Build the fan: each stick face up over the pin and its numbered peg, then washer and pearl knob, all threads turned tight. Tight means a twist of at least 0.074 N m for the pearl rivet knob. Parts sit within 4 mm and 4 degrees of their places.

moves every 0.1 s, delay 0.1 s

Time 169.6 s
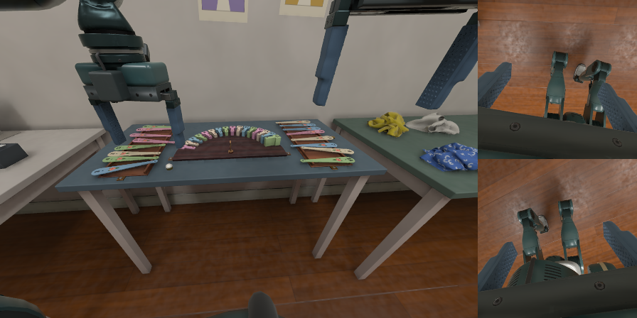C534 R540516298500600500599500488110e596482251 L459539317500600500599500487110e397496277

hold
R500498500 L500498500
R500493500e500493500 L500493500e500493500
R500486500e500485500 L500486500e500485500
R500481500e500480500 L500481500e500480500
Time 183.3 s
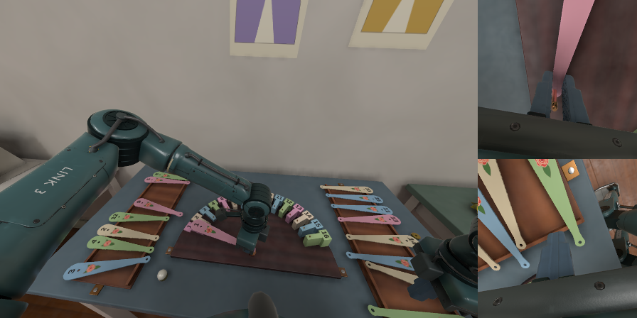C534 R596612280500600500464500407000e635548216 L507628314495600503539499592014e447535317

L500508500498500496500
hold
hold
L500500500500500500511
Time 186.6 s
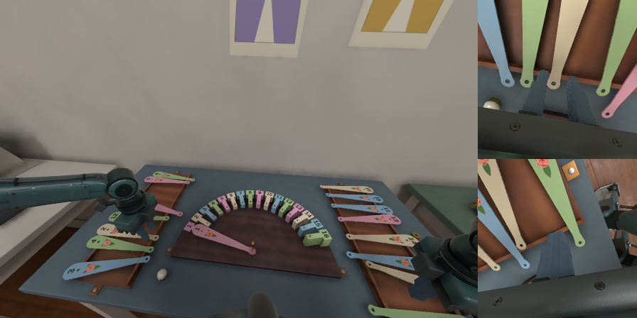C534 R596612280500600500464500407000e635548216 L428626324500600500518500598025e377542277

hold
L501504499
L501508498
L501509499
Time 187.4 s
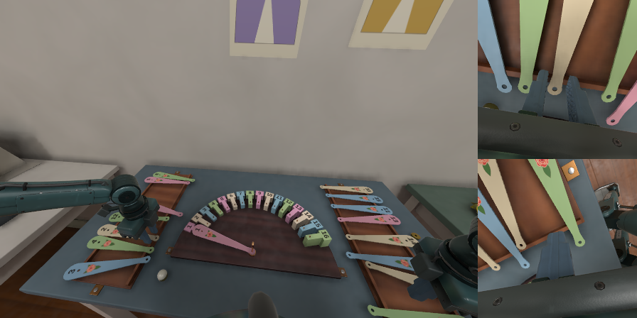C534 R596612280500600500464500407000e635548216 L428631323500600500518500598025e378543279

hold
hold
L500501500500500500475
hold
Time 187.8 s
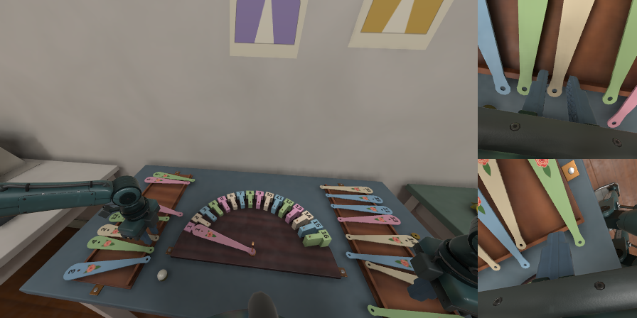C534 R596612280500600500464500407000e635548216 L428632323500600500518500598024e378543279

hold
hold
hold
hold
L500495501
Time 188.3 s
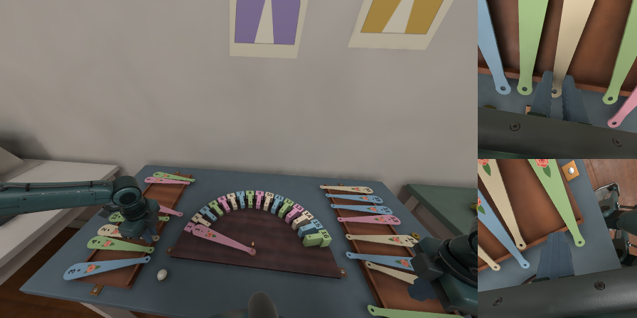C534 R596612280500600500464500407000e635548216 L428632323500600500518500598014e378543279

L500485500
L504473499500501501500
L512463499501502501500
L524463498501503501500
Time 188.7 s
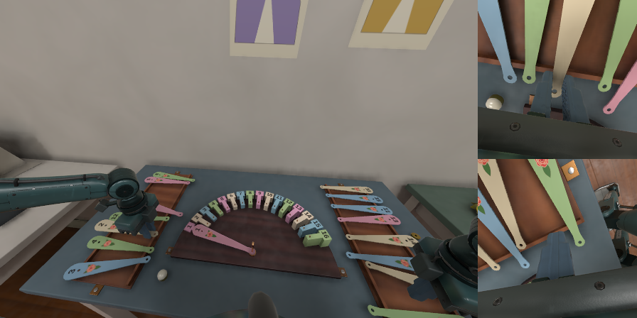C534 R596612280500600500464500407000e635548216 L430623323499600501519500598014e377542278

L536472495501505502500
L544484494501506503500
L548493495501507503500
L549498495501507503500e537489540
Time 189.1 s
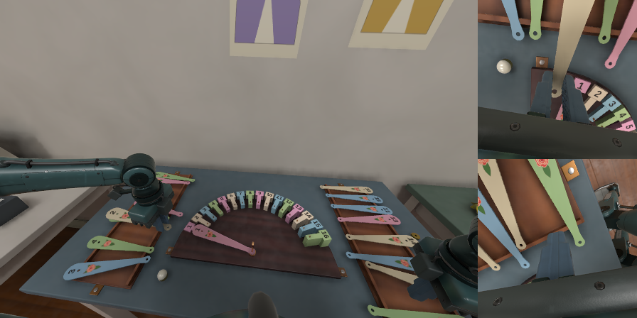C534 R596612280500600500464500407000e635548216 L446612322496600503527498596014e382538286

L549500494501507503500
L549500494501507503500
L550501495501507502500
L550500495501507502500
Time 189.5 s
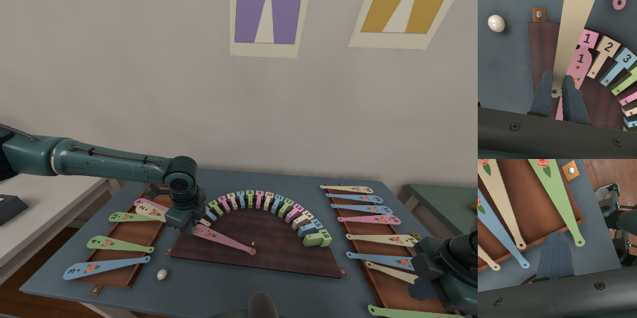C534 R596612280500600500464500407000e635548216 L469612319491599505537499593014e401534303

L549500494502507503500e551495524
L549500494501507503500
L549500495501507503500
L546502494501506503500
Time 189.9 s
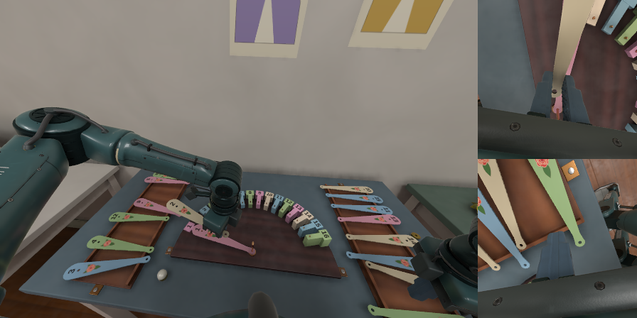C534 R596612280500600500464500407000e635548216 L491612317487599508547499588014e424533314

L542505495501506502500
L532507496501505501500
L519510498
L508509500500501500500
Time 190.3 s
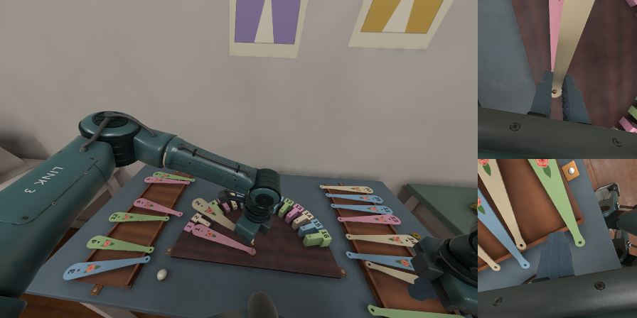C534 R596612280500600500464500407000e635548216 L507614315484598511554499584014e444536317

L502504500
hold
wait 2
L499501501e500498500
L499502501e500499500
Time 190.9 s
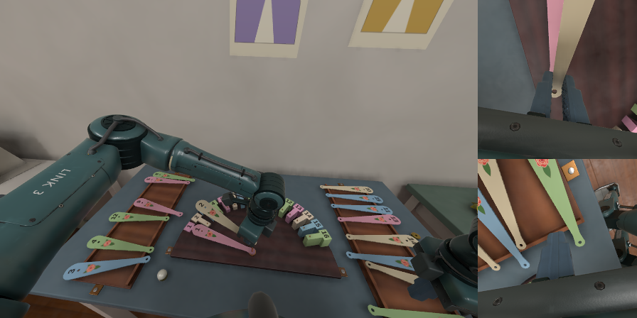C534 R596612280500600500464500407000e635548216 L508616315485598511554500584014e447537317

L500505500e502501500
L500508499
L500509500
L500509500
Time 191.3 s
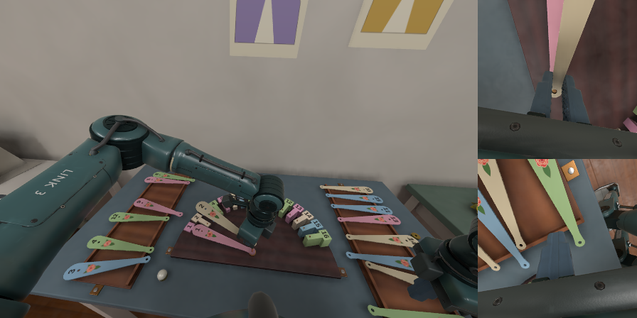C534 R596612280500600500464500407000e635548216 L508618315484598511554500584014e447538317

hold
hold
hold
L500509500497500496500
